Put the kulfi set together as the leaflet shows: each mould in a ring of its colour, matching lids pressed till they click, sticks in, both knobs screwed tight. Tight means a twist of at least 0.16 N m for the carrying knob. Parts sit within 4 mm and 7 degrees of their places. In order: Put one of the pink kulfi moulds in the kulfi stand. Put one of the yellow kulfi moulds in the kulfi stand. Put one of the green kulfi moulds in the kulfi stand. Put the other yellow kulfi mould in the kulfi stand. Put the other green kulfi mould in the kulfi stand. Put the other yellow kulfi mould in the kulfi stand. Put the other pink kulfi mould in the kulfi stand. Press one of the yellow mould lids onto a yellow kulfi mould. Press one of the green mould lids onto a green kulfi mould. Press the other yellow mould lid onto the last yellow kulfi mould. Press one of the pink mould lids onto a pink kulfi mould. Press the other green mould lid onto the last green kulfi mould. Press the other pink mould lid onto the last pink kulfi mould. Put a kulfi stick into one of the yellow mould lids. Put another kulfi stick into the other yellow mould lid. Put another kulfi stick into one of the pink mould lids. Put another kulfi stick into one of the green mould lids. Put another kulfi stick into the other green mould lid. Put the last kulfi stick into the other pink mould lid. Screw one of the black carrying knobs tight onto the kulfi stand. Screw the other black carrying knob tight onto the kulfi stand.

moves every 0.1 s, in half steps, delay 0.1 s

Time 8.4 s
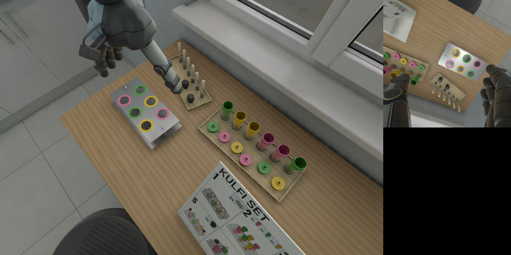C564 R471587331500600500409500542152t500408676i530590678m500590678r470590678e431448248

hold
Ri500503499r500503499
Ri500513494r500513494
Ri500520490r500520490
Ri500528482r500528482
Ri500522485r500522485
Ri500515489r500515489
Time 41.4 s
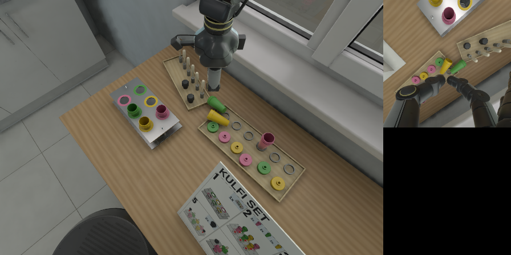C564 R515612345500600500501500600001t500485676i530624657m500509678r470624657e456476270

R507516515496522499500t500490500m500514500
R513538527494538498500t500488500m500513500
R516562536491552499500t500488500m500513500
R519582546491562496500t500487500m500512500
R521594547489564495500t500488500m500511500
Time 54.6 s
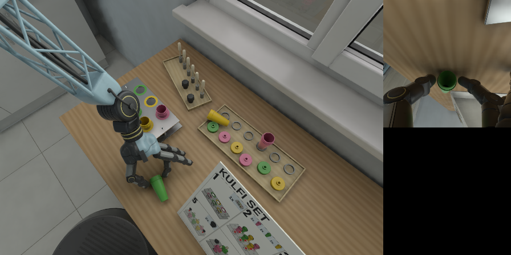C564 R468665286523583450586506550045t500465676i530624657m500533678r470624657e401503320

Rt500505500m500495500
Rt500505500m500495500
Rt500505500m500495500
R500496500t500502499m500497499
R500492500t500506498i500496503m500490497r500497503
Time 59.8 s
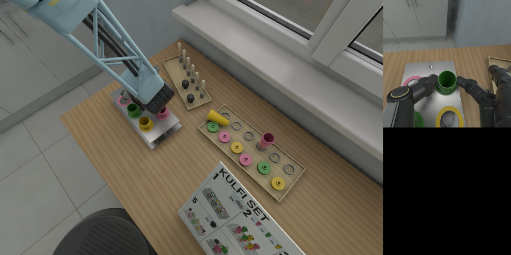C564 R448650371460566563583497555033t500471676i530594676m500527678r470595676e444496299

hold
R500502500t500499500
Rt500499500m500501500
R500498500t500497500m500503500
R500484500t500492500i500510495m500507500r500510495
R500468500t500491500i500519490m500507500r500517491
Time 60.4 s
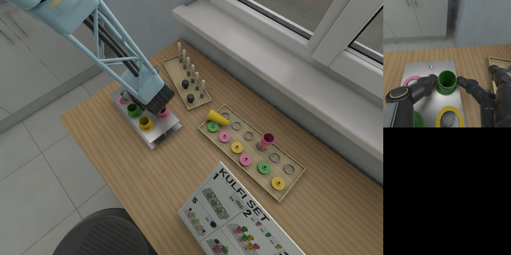C564 R448650371460566563583497555038t500468676i530594676m500530678r470595676e445496299

R504454498497502500500t500494500i500520488r500520488
R510450497490508503500i500516489r500516489
R523464492478520506500i500512491r500513490
R537484487467530511500i500510492r500510492
R545494485465536512500
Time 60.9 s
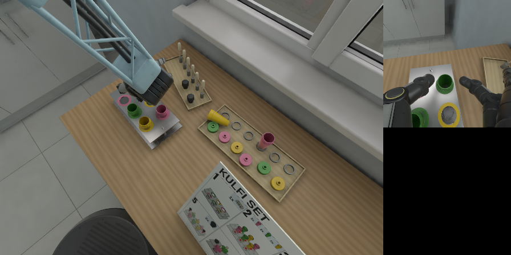C564 R451641370463570561587503549052t500461676i530618663m500537678r470618663e440487295

R548496485463540510500e461482509
R545496485464542509500i500503497e454486516
R545498485465542507500r500501499
R545500485467544506500i500504496
R547498487468546504500
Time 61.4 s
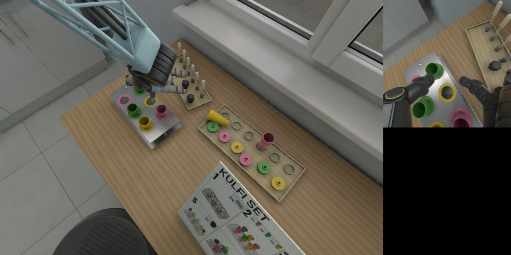C564 R463640366475585547597523510052t500461676i530622660m500537678r470624658e431483297

R544498487470546501500i500504496
R545500485471546499500
R546500484470550498500e431524544
R548500485471552496500e427534551
R548500488473554493500e428540549
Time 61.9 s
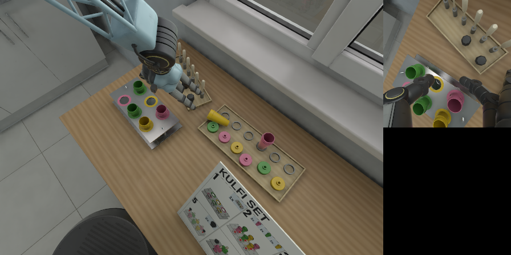C564 R476640361490595530590521462053t500461676i530622660m500537678r470625657e418485305

R552502483474556491500e431548549
R553502481477558488500e429558550
R553502484477562484500
R554502482478564482500
R557502482481564479500
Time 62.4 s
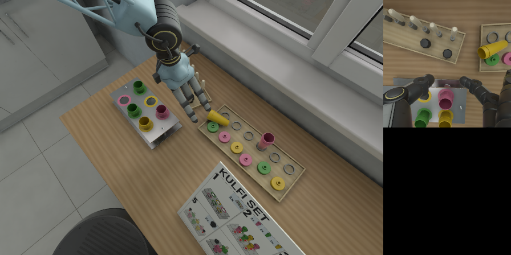C564 R490640357508599509558503419053t500461676i530622660m500537678r470625657e401498317

R560502481483564476500
R560502481485566472500e447614546
R560504481488564469500
R558506480491562464500
R556518481493556465500
